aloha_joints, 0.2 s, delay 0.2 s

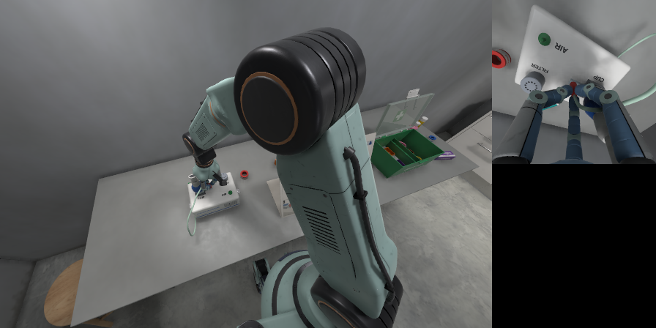R joints -33 27 108 1 36 -64, 382 281 132, -1 8 -100, -10 99 8, 7, tips 0 -11 147, 10 4 146, -11 7 147. Torso joints 290. Base. Camera 42 196 730, 56 -11 -82, -20 -98 0
[-0.581, 0.477, 1.891, 0.015, 0.632, -1.111, 0.05, 0.000, -0.011, 0.147, 0.010, 0.004, 0.146, -0.011, 0.007, 0.147, 0.290, 0.000, 0.000, 0.000]

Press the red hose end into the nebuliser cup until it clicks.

[-0.584, 0.490, 1.887, 0.014, 0.624, -1.109, 0.14, 0.000, -0.019, 0.146, 0.017, 0.010, 0.146, -0.016, 0.009, 0.147, 0.290, 0.000, 0.000, 0.000]
